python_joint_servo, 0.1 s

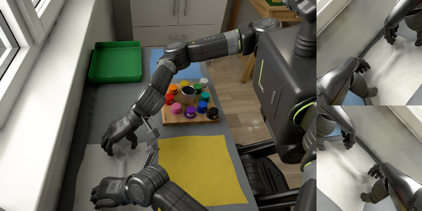R joints 86 4 -76 82 39 -79 58, 590 101 28, 2 1 -100, 96 28 2, 62, tips 15 10 125, 21 87 126, 4 88 125, -13 87 121, -28 89 109. L joints 93 59 -86 102 64 -54 35, 591 265 28, 2 -1 -100, -97 25 -2, 62, tips 15 -10 124, 21 -87 126, 4 -87 125, -13 -87 122, -27 -88 110. Torso joints 152. Base. Camera 476 502 687, -1 -67 -74, -100 1 0
right.servo_j([1.493, 0.073, -1.328, 1.423, 0.686, -1.373, 1.019])
right.gripper.move(0.062)
right.move_thumb(0.015, 0.010, 0.125)
right.move_index(0.021, 0.087, 0.126)
right.move_middle(0.004, 0.088, 0.125)
right.move_ring(-0.013, 0.087, 0.121)
right.move_little(-0.028, 0.089, 0.109)
left.servo_j([1.627, 1.037, -1.506, 1.780, 1.116, -0.943, 0.613])
left.gripper.move(0.062)
left.move_thumb(0.015, -0.010, 0.124)
left.move_index(0.021, -0.087, 0.126)
left.move_middle(0.004, -0.087, 0.125)
left.move_ring(-0.013, -0.087, 0.122)
left.move_little(-0.027, -0.088, 0.110)
torso.move(0.152)
base.move(0.000, 0.000, 0.000)

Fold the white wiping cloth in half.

right.servo_j([1.496, 0.069, -1.323, 1.402, 0.691, -1.374, 1.015])
right.gripper.move(0.061)
right.move_thumb(0.015, 0.007, 0.125)
right.move_index(0.021, 0.086, 0.126)
right.move_middle(0.004, 0.087, 0.126)
left.servo_j([1.631, 1.027, -1.507, 1.760, 1.129, -0.953, 0.596])
left.gripper.move(0.064)
left.move_thumb(0.015, -0.007, 0.124)
left.move_little(-0.027, -0.090, 0.109)
